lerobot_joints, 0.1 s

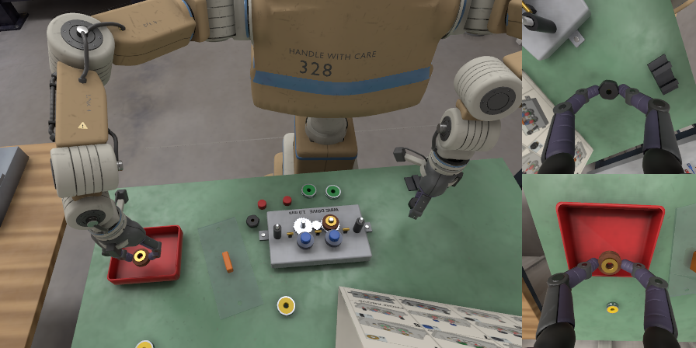R joints 113 41 -132 72 -69 23 24, 454 -442 61, 0 0 -100, -8 100 0, 31, tips 0 -23 146, 0 24 146. L joints 115 18 -109 115 -70 15 157, 341 152 88, 0 0 -100, -88 48 0, 25, tips 0 21 146, 0 -21 147. Torso joints 484. Base. Camera 702 -147 731, -56 -5 -82, -3 100 -5
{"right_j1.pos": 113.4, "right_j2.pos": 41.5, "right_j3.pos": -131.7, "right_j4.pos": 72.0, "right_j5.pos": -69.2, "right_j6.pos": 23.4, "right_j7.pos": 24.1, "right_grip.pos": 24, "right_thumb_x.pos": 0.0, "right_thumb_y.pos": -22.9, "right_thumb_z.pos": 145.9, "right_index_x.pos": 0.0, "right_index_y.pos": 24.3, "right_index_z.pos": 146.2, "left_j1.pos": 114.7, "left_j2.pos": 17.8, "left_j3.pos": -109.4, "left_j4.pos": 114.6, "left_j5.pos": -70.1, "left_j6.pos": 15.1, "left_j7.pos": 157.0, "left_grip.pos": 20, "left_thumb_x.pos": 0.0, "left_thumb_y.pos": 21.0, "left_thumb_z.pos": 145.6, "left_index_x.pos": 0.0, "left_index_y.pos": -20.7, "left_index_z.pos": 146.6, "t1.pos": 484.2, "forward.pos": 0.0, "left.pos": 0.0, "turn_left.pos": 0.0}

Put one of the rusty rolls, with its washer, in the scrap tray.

{"right_j1.pos": 112.4, "right_j2.pos": 41.4, "right_j3.pos": -131.7, "right_j4.pos": 71.6, "right_j5.pos": -68.4, "right_j6.pos": 23.0, "right_j7.pos": 24.1, "right_grip.pos": 13, "right_thumb_x.pos": 0.0, "right_thumb_y.pos": -12.0, "right_thumb_z.pos": 142.4, "right_index_x.pos": 0.0, "right_index_y.pos": 8.7, "right_index_z.pos": 141.6, "left_j1.pos": 114.7, "left_j2.pos": 17.8, "left_j3.pos": -109.4, "left_j4.pos": 114.5, "left_j5.pos": -70.1, "left_j6.pos": 15.1, "left_j7.pos": 156.9, "left_grip.pos": 8, "left_thumb_x.pos": 0.0, "left_thumb_y.pos": 5.4, "left_thumb_z.pos": 140.1, "left_index_x.pos": 0.0, "left_index_y.pos": 3.8, "left_index_z.pos": 136.6, "t1.pos": 484.2, "forward.pos": 0.1, "left.pos": 0.1, "turn_left.pos": 0.0}
